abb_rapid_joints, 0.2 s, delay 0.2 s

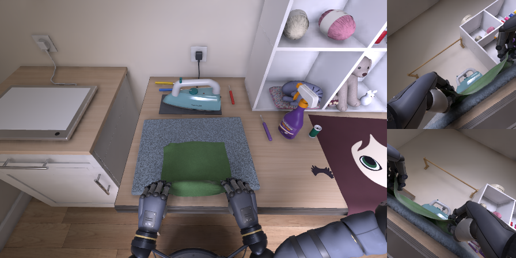R joints 39 43 -120 114 -79 -92 118, 371 -106 785, 84 23 -50, 48 13 87, 0, tips 16 48 121, 23 58 126, 4 53 124, -13 50 122, -27 52 109. L joints -26 27 -42 114 -115 -43 118, 364 86 785, 85 -16 -50, -49 9 -86, 0, tips 16 -49 120, 21 -57 126, 4 -53 124, -13 -51 122, -27 -53 110. Torso joints 660. Base. Head 0 50. Camera 127 0 1367, 64 0 -77, 0 -100 0
T_ROB_R: MoveAbsJ [38.6,42.8,-120.3,114.1,-79.0,-92.1,118.1], vmax, fine, tool0;
T_ROB_R: g_MoveTo 0.0;
T_ROB_R: Set_thumb [15.7,48.4,120.8];
T_ROB_R: Set_index [23.0,57.6,126.2];
T_ROB_R: Set_middle [3.8,53.3,124.4];
T_ROB_R: Set_ring [-12.7,49.7,121.7];
T_ROB_R: Set_little [-27.3,51.8,109.1];
T_ROB_L: MoveAbsJ [-25.9,27.1,-42.2,113.5,-115.1,-42.9,118.0], vmax, fine, tool0;
T_ROB_L: g_MoveTo 0.0;
T_ROB_L: Set_thumb [16.5,-49.4,120.0];
T_ROB_L: Set_index [21.3,-57.3,125.6];
T_ROB_L: Set_middle [3.9,-53.1,123.5];
T_ROB_L: Set_ring [-12.9,-50.8,121.9];
T_ROB_L: Set_little [-27.2,-53.4,109.6];
Set_torso [659.7];
Set_base [0.0,0.0,0.0];
Set_head [0.0,50.1];

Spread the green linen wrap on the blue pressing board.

T_ROB_R: MoveAbsJ [42.2,46.1,-118.3,121.3,-75.0,-88.6,114.1], vmax, fine, tool0;
T_ROB_R: Set_thumb [17.8,65.8,112.0];
T_ROB_R: Set_index [20.1,40.1,119.1];
T_ROB_R: Set_middle [4.0,48.1,121.2];
T_ROB_R: Set_little [-27.4,51.8,109.1];
T_ROB_L: MoveAbsJ [-27.0,25.4,-37.9,120.5,-107.1,-35.9,108.6], vmax, fine, tool0;
T_ROB_L: Set_thumb [18.3,-63.4,112.3];
T_ROB_L: Set_index [19.8,-41.5,119.1];
T_ROB_L: Set_middle [4.3,-49.1,121.5];
T_ROB_L: Set_ring [-12.9,-50.7,122.0];
T_ROB_L: Set_little [-27.3,-53.3,109.6];
Set_head [0.0,50.0];
